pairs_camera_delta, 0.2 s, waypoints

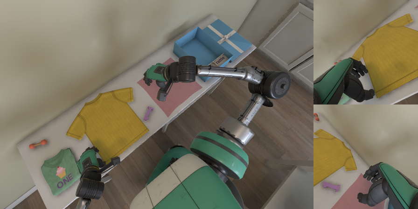R -8 -79 607, -1 34 94, -82 -54 19, 45, tips 15 16 124, 21 76 126, 4 77 125, -12 77 122, -27 79 109. L -263 243 651, 0 33 94, 66 71 -25, 48, tips 15 -14 125, 21 -78 126, 4 -77 125, -12 -77 122, -28 -78 109. Base. Camera 759, 1 -34 -94

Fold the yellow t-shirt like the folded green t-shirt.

R: position x=+0 y=+0 z=+0 grip=-9 thumb thumb_x=+0 thumb_y=+7 thumb_z=-1 index index_x=+0 index_y=-5 index_z=-1 middle middle_x=+0 middle_y=-2 middle_z=+0 ring ring_x=+0 ring_y=-2 ring_z=+0 little little_x=+0 little_y=-2 little_z=+0 | L: position x=+1 y=+4 z=+8 rotation rx=-0.1 ry=+0.3 rz=+0.9 grip=-7 thumb thumb_x=+0 thumb_y=-4 thumb_z=+0 index index_x=+0 index_y=+3 index_z=+0 middle middle_x=+0 middle_y=+2 middle_z=+0 ring ring_x=+0 ring_y=+2 ring_z=+0 little little_x=+0 little_y=+2 little_z=+0 | base forward=+0 left=+0 turn_left=+0.0
